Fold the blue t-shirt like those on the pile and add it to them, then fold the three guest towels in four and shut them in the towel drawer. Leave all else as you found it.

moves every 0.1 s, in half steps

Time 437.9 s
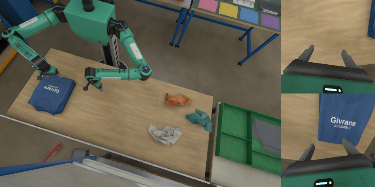C568 R348771380500600500400500491090e276728439 L437771362500600500418500557089e524727380

B490559500
B490561500
B490563500
B490566500
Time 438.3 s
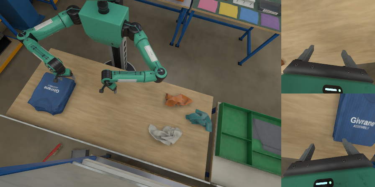C568 R376771378500600500400500491090e303728437 L464771360500600500418500557089e551727378

B490568500
B489570500
B488571500
B488572500
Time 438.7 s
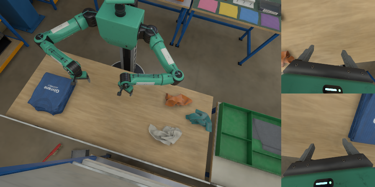C568 R407771375500600500400500491090e333728434 L495771357500600500418500557089e582727375

B489572500
B489574500
B488574500
B488574500
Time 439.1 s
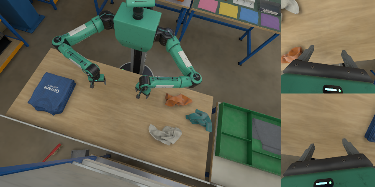C568 R439771371500600500400500491090e366728431 L528771353500600500418500557089e614727372

B489574500
B489574500
B488572500
B488572500
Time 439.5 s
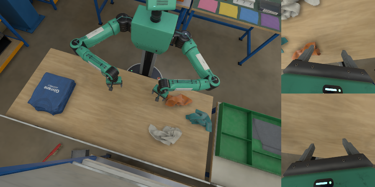C568 R472771368500600500400500491090e398728427 L560771350500600500418500557089e647727368

B489571500
B489570500
B489568500
B490565500
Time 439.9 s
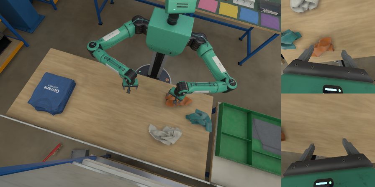C568 R502771365500600500400500491090e429728425 L591771347500600500418500557089e678727365

B490563500
B490561500
B491559500
B491556500
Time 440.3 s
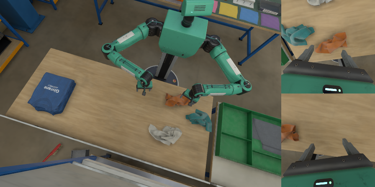C568 R529771362500600500400500491090e456728422 L617771345500600500418500557089e705727363

B491553500
B492549500
B493546500
B494542500
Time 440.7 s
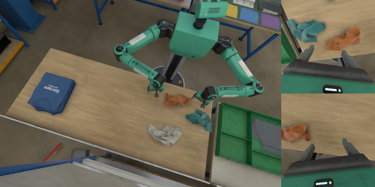C568 R548771361500600500400500491090e478728420 L636771343500600500418500557089e727727361

B494539500
B494535500
B495531500
B496526500
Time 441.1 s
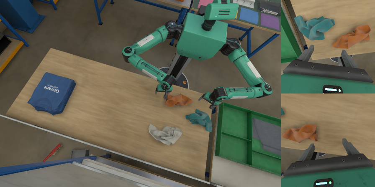C568 R565771359500600500400500491090e494728418 L654771341500600500418500557089e742727359

B496522500
B497518500
B498514500
B499509500
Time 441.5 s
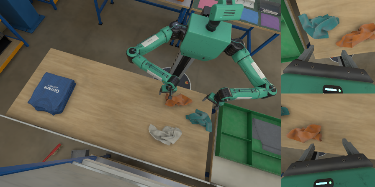C568 R573771358500600500400500491090e502728417 L661771340500600500418500557089e751727358

B499505500
hold
hold
hold
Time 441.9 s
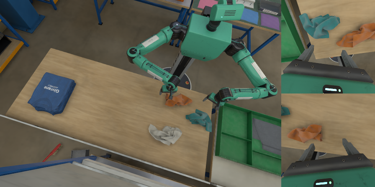C568 R573771358500600500400500491090e504728417 L661771340500600500418500557089e752727358

hold
hold
R519498499500502500500 L507498495500504500500
R539498496500504500495 L513498484499510502496
